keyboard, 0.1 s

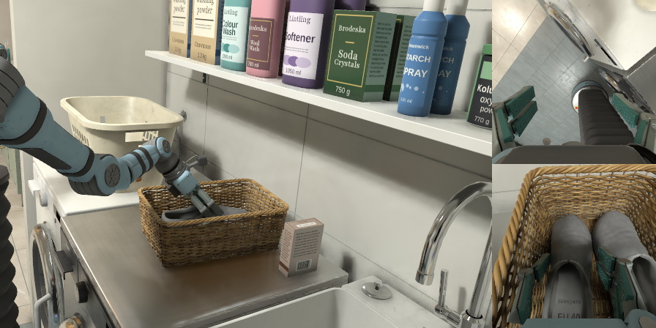R -61 502 1171, 61 75 27, 39 1 -92, 78. L -692 371 1279, 0 100 0, 98 0 -22, 120. Camera 580, 3 30 95, 100 -8 0

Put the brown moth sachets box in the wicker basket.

R> d9 r15 s9 l1
